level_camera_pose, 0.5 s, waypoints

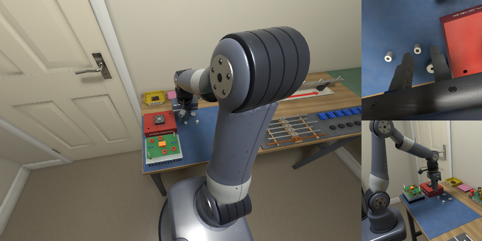R 17 541 427, 0 100 0, -98 0 -18, 28. Base. Camera 624, 0 80 60, 100 0 0
R504635357500600500402500482028 B500500500

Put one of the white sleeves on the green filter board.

R507647361500600500402501482028
